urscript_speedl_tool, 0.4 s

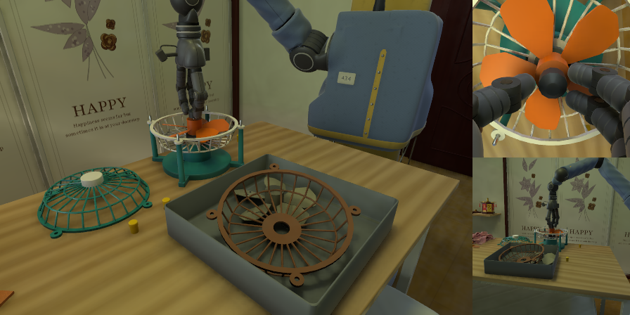R -115 218 775, 0 100 0, -43 0 90, 32, tips 0 -28 176, 15 26 178, -15 27 178. Base. Camera 384, 0 43 90, 100 1 0

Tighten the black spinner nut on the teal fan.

speedl(in_tool([-0.003, 0.000, 0.000, 0.00, 0.00, -1.81]), a=5)
rq_move(217)
set_thumb([0.000, 0.010, 0.000])
set_index([0.000, -0.012, 0.000])
set_middle([0.000, -0.012, 0.000])
set_base([0.000, 0.000, 0.000])
